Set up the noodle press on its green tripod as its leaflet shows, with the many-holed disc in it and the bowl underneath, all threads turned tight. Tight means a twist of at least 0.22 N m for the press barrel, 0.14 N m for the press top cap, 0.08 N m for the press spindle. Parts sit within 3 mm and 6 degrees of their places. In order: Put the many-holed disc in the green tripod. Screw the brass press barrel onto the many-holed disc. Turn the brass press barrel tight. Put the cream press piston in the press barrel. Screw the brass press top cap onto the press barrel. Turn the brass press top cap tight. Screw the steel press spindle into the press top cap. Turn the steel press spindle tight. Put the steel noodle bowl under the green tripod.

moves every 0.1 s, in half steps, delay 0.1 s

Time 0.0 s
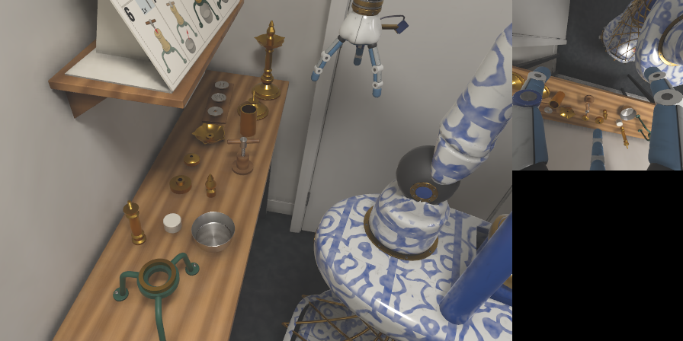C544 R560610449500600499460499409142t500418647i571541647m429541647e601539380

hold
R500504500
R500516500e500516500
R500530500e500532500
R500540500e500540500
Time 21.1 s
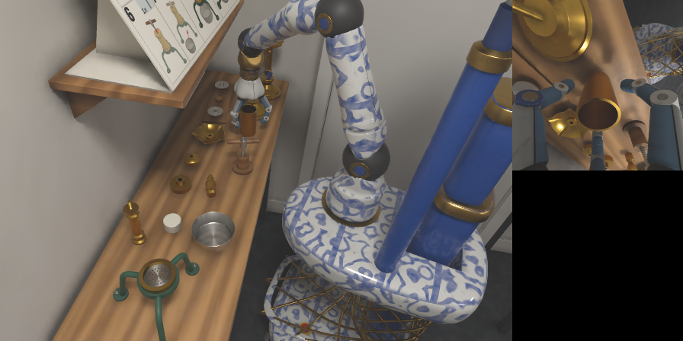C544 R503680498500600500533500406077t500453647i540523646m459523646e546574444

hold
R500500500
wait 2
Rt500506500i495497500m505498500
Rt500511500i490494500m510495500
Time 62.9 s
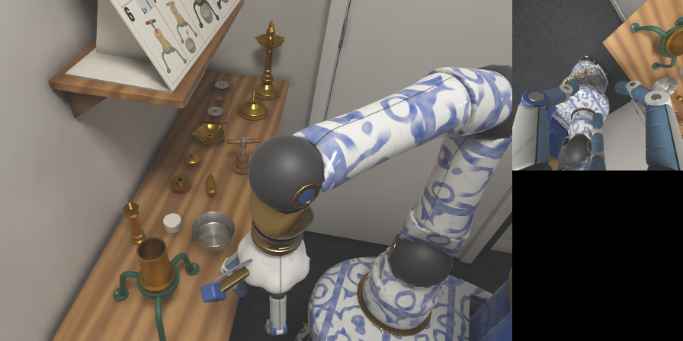C544 R509629320501600500482500598062t500461647i533519646m466520647e581567358

R456542558503470499500
R455546565503466499500
R458548568502466501500
R465546568500464500500
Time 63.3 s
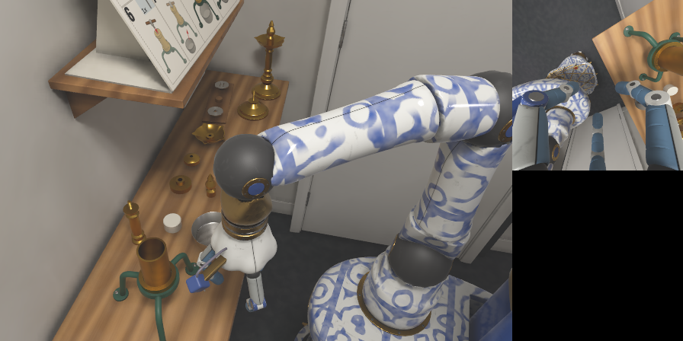C544 R500639333501600501459500591062t500461647i533519646m466520647e577567353

R469542568500464500500
R474540567502464501500
R478540567502464501500
R481538565500464500500
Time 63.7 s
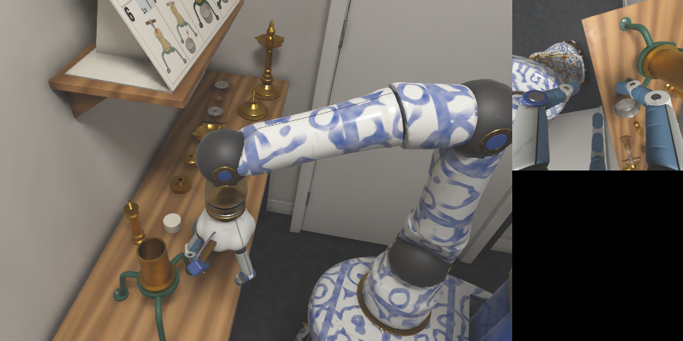C544 R495647346502600501438500579062t500461647i533519646m466520647e574567349

R483536566502464501500
R484534567502464501500
R485534565500464500500
R483532564500464500500
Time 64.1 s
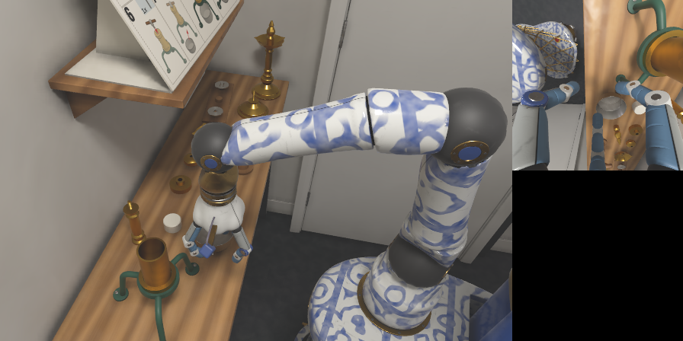C544 R490656363501600501417501556062t500461647i533519646m466520647e565569346

R481530563502462501500e460512488
R480528561502462501500
R477528558502464501500
R475526557500464500500
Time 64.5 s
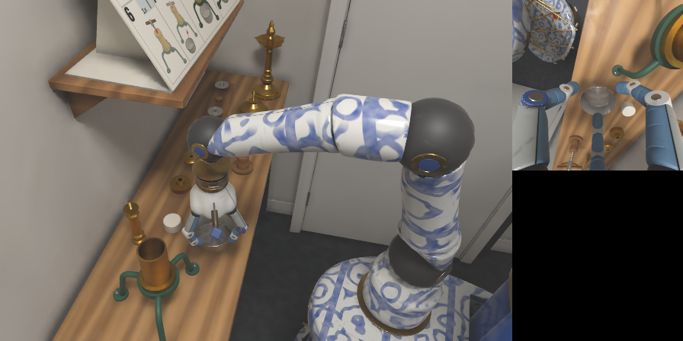C544 R486663376501600502405500531062t500461647i533519646m466520647e555572344

R472524554500464500500
R470522549500464500500
R469520544502464501500
R469518540502464501500
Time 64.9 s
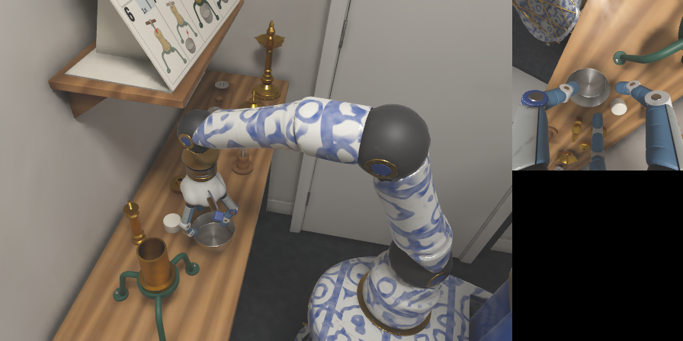C544 R479668387501600502400501504062t500461647i533519646m466520647e545577348

R466518535500464500500
R466518530500466500500
R465518526500466500500
R464518523499464502500
